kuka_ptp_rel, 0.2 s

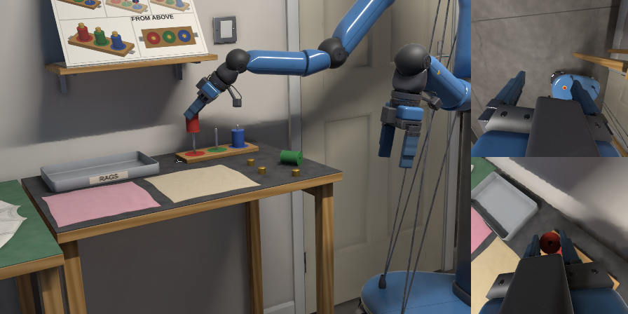R joints -7 36 60 -25 -58 37, 785 -212 149, 65 -29 -71, -41 -91 0, 41. L joints 32 -1 120 5 -110 -30, 394 390 113, 17 0 -99, 0 -100 0, 94. Torso joints 713. Base. Camera 1010 1593 474, -19 -95 -25, -98 21 -5

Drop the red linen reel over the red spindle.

R: PTP_REL {A1 0.19, A2 -0.05, A3 -2.15, A4 -0.11, A5 2.24, A6 0.35}
R: GRIP(31.1)
